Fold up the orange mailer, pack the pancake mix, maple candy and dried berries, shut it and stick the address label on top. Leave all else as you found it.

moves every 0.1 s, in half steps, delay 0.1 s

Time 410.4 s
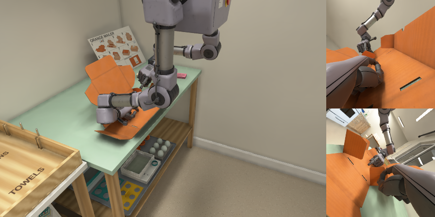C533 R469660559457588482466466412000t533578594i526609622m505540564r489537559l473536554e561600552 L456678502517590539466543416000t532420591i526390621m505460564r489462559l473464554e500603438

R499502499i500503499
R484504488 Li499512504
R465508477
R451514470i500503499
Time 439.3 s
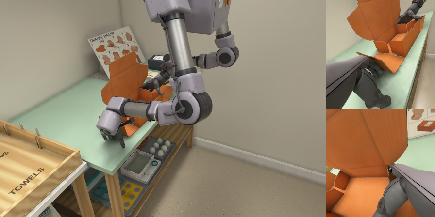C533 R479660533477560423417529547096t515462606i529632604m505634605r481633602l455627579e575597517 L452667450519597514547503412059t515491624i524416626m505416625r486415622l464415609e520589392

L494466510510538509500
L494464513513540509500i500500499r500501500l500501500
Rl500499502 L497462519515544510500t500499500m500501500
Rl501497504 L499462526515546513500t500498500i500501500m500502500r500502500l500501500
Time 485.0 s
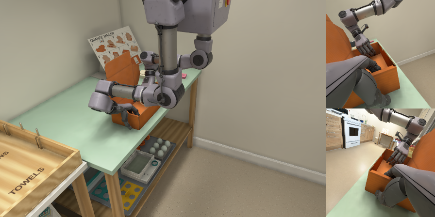C533 R487667533526595480457493410005t518542621i522562624m505562624r488564621l469562610e545603524 L462666482535594499463513408055t515489624i524418625m505418625r486418622l465418609e506603436

R474504512500500497500t499508497i500494498l500497499 L470432513524502518500
R470504513t500509497i499493498m500496499r500499500 L464422514527504521500
R468504515 L461424514527504521500
R467504516500502497500t500509497r500499500l500499500 L463438515525504517500
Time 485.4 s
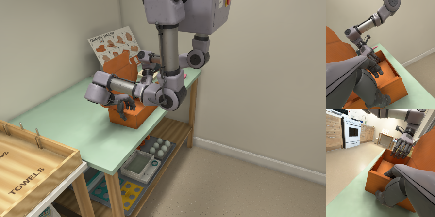C533 R481667536527594480457494410005t517542621i522561624m505562625r488563621l469562609e539603528 L455651485522596514459523412055t515489624i524418625m505418625r486418622l465418609e506603431

R471504515 L474462512515502510500
R477504511 L489484506507502504500
R486506507500502500500r500499500
R495504503 L501502499500500500500
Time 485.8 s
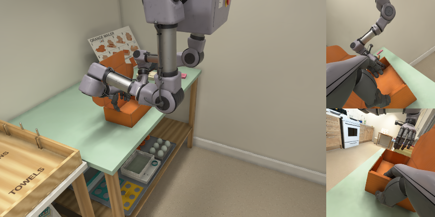C533 R476667538528594480456494410005t517542622i522561624m505562625r488563621l469562610e535602530 L451644488516596523455528415055t515489624i524418625m505418625r486418622l465418609e504603429

hold
hold
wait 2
L499500501
L497500503
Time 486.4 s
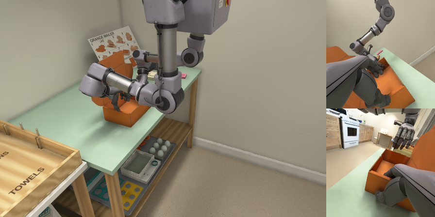C533 R476667538527594480456494410005t517542622i522561624m505562625r488562621l469562610e535602531 L451645488516596523456528415055t515489624i524418625m505418625r486418622l465418609e504603429

hold
hold
hold
R500500500500500500500t501510496l500499500
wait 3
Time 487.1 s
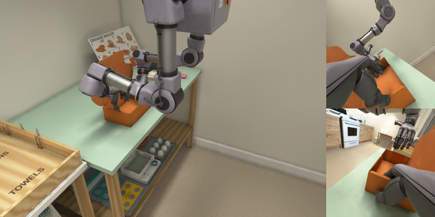C533 R476666538527594480456494410008t517540622i522562625m505563625r488563621l469563610e535602530 L451645488516596523456528415055t515489624i524418625m505418625r486418622l465418609e504603429

Rt501507498i500496499m500497499l500499500
Rt500502500i500499500m500499500
Rt500499500i500501500m500501500r500501500l500501500
hold
Ri500501500m500501500r500502500l500502500
Rt500499500i500501500m500501500r500502500
Rt500497500i500503500m500504500r500504500l499504500
Rt499488501i501507500m500507500r499507500l498507500
Rt498483502i501511501m500510500r499509500l498508500
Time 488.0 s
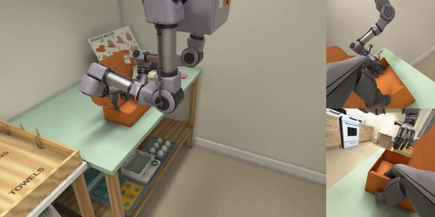C533 R476667538527594480456494410012t517538622i522565625m505565625r488566621l468566610e535602530 L451645488516596523456528415055t515489624i524418625m505418625r486418622l465418609e504603429

Rt498485502l498508500
Rt499490501
Ri500501500
hold
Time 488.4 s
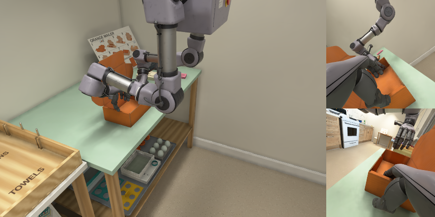C533 R476667538527594480456494410038t515521624i523575626m505574625r487574621l466575610e535602530 L451645488516596523456528415055t515489624i524418625m505418625r486418622l465418609e504603429

hold
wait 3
R500498500500500500500
R499492501499500504500
R499470501501500514500
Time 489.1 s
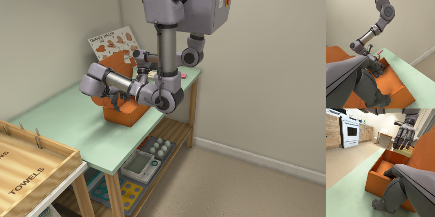C533 R475666538526594480456493410039t515520624i523574626m505574625r487574621l466575610e536602530 L451645488516596523456528415055t515489624i524418625m505418625r486418622l465418609e504603429

R500448503500500524500
R501430501499498531500
R500424503499498534500
R499432504500496530500
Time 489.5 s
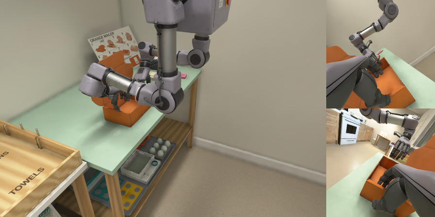C533 R474653539506598481459484410039t515520624i523574626m505574625r487574621l466575610e545603529 L451645488516596523456528415055t515489624i524418625m505418625r486418622l465418609e504603429

R499446501499496523500
R499464501498498517500
R499478501499500510500
R500488500499500504500
